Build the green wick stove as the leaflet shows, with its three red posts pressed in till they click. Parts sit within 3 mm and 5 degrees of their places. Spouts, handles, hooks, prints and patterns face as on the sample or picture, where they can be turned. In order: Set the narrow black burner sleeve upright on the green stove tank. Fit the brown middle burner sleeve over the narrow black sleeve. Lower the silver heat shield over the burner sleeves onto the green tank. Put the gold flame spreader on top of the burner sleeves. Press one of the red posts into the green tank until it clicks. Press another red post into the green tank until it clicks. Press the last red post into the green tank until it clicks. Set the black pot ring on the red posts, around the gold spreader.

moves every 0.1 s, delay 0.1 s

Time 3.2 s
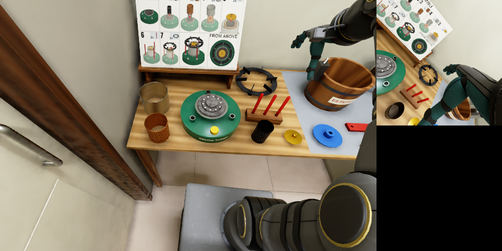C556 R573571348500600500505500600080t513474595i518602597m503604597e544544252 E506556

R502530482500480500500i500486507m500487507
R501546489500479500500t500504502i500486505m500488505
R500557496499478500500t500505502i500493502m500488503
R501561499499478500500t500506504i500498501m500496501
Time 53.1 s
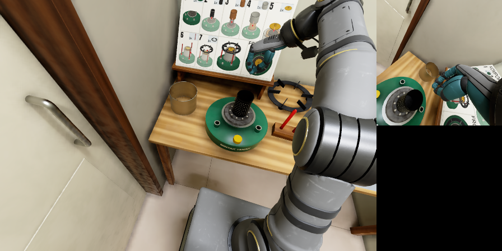C556 R543585362500600500409500540000t512540601i520545604m503540604e546550280 E515556

hold
hold
hold
Ri500497499
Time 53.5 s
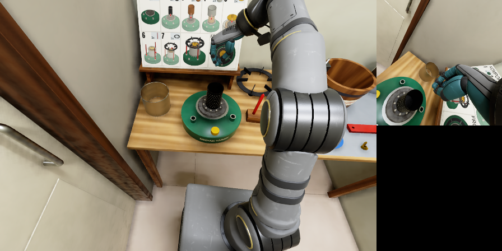C556 R523585367500600500403500526000t513540601i520545604m504540604e538550287 E506556

Rm500498499
hold
R501500500
R503500495500499500500t499500498i499500500m499502500
R504501487500498500500t498487501i499510502m499510501
R507503474500496500500t498477502i500516503m500514501
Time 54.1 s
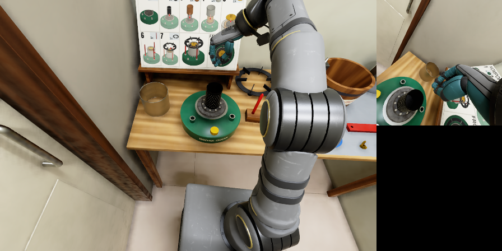C556 R523585367500600500403500525000t513540600i520545605m503541604e538550287 E506556

R509506462500494500500t498477503i500516502m499517502
R512507452500492500500i499509500m500512501
R514508446499491500500t500494501
R514508443499491500500t501499501i499500499
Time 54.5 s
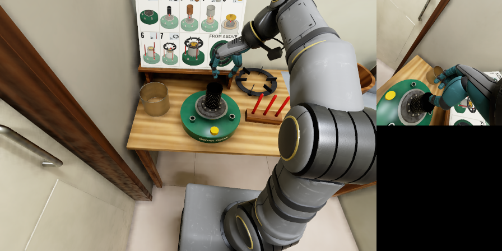C556 R526587353500600501402500518029t511517603i520561607m503558605e541546276 E506556

R514508442499491500500t501501501
R514508445499491500500t501502501i499499500
R513507449499491500500i499499500
R511506460499493500500
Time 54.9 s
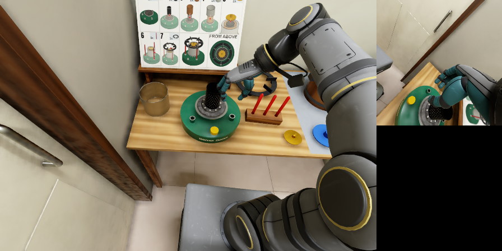C556 R531591333500600501400500507029t512518604i519561606m503559605e546544259 E506556

R508504472499495500500t501501500
R505502485i500499499
R502501494
Rt501501500
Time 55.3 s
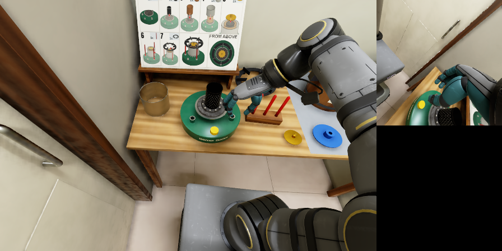C556 R533592323500600500400500501028t512519604i518559606m503559605e549545249 E506556

hold
hold
B498500503
B492500513
B482500530
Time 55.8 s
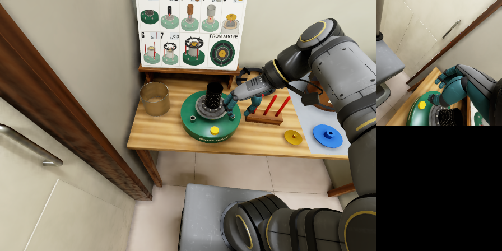C556 R533592323500600500400500501027t513519604i518559605m503559605e549545249 E506556

B471500547
B463500560
B459500568
B458500570
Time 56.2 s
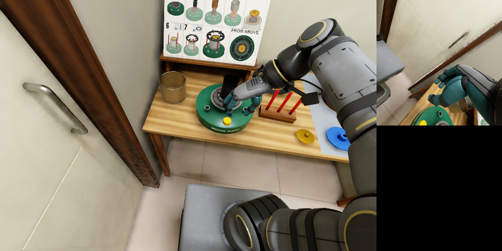C556 R533592323500600500400500501027t513519604i518559605m503559605e550545251 E506556

B460500566
B466500556
B475500541
B486500523
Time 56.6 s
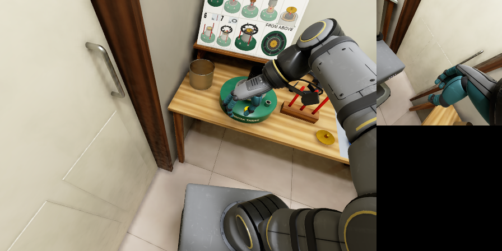C556 R533592323500600500400500501027t513519604i518559605m503559605e550545251 E506556

B496500509
R501500502 B500500504
B501500507
B500500512
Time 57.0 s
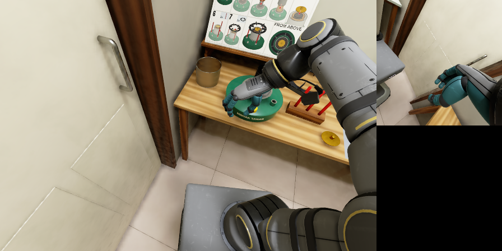C556 R533592323500600500400500501027t513519604i518559605m503559605e549545249 E506556

B500500517
B500500522
B500500526
B500500530
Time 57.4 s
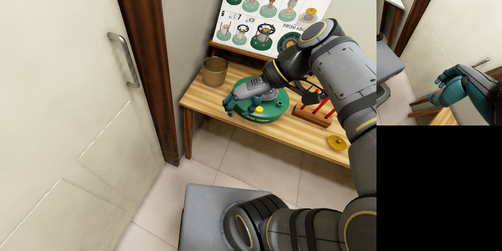C556 R533592323500600500400500501027t513519604i518559605m503559605e549545249 E506556

B500500534
B500500539
B500500543
B500500547
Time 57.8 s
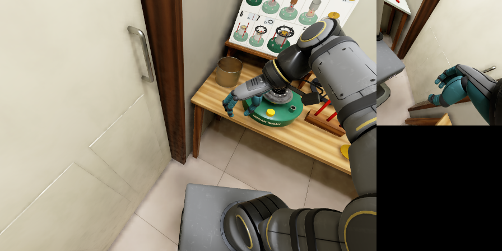C556 R533592323500600500400500501027t513519604i518559605m503559605e549545249 E506556

B500500550
B500500554
B500500558
B500500562
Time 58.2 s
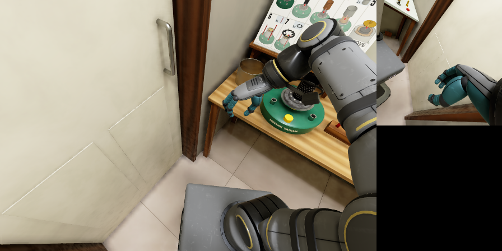C556 R533592323500600500400500501027t513519604i518559605m503559605e549545249 E506556

B500500565
B500500567
B500500570
B500500574
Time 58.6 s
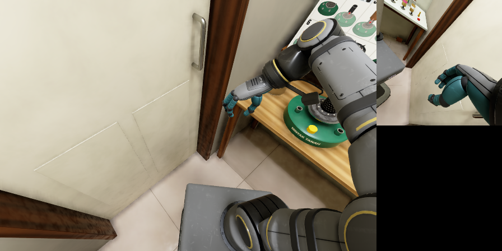C556 R533592323500600500400500501027t513519604i518559605m503559605e549545249 E506556

B500500577
B500500579
B500500581
B500500583
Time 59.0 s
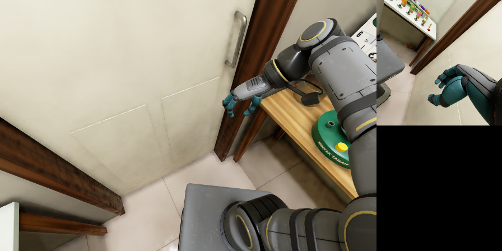C556 R533592323500600500400500501027t513519604i518559605m503559605e549545249 E506556

B500500585
B500500587
B500500589
B500500590
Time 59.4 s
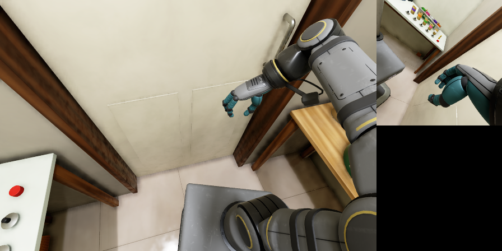C556 R533592323500600500400500501027t513519604i518559605m503559605e549545249 E506556

B500500591
B500500592
B500500593
B500500593
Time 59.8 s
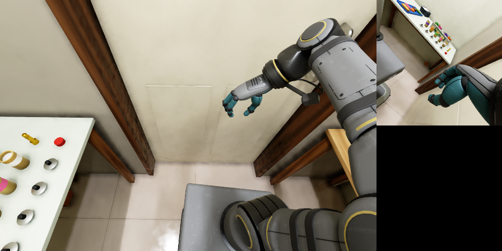C556 R533592323500600500400500501027t513519604i518559605m503559605e549545248 E506556

B500500593
B500500593
B500500593
B500500593
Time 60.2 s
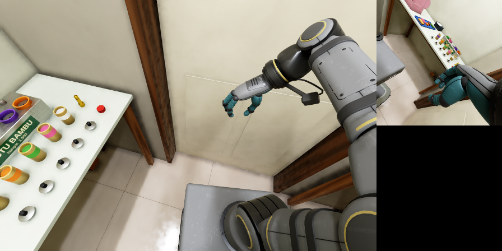C556 R533592323500600500400500501027t513519604i518559605m503559605e549545249 E506556

B500500592
B500500591
B500500590
B500500589
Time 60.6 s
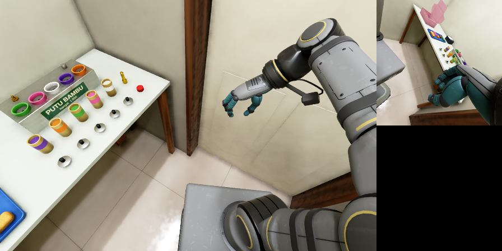C556 R533592323500600500400500501027t513519604i518559605m503559605e549545248 E506556

B500500588
B500500586
B500500584
B500500582
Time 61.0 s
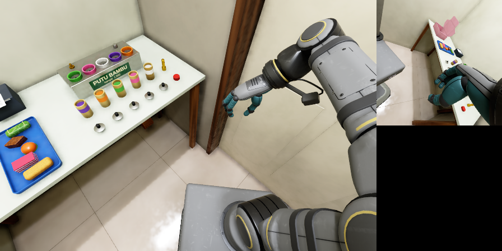C556 R533592323500600500400500501027t513519604i518559605m503559605e549545249 E506556

B500500580
B500500577
B500500575
B500500572
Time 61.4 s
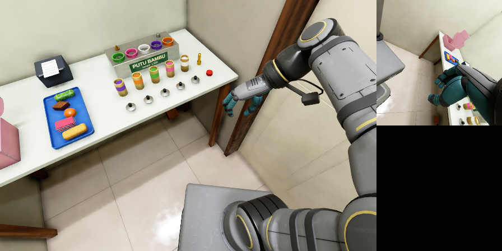C556 R533592323500600500400500501027t513519604i518559605m503559605e549545249 E506556

B500500569
B500500566
B500500563
B500500559
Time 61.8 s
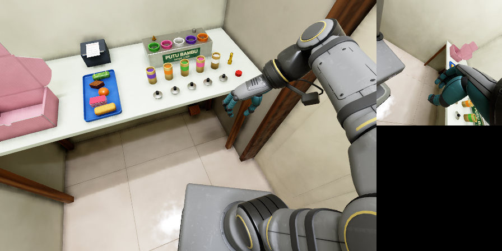C556 R533592323500600500400500501027t513519604i518559605m503559605e549545249 E506556

B500500555
B500500552
B500500548
B500500544
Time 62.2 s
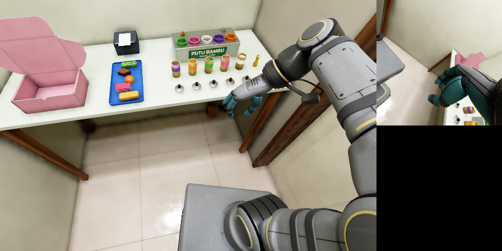C556 R533592323500600500400500501027t513519604i518559605m503559605e549545249 E506556

B500500540
B500500536
B500500532
B500500527
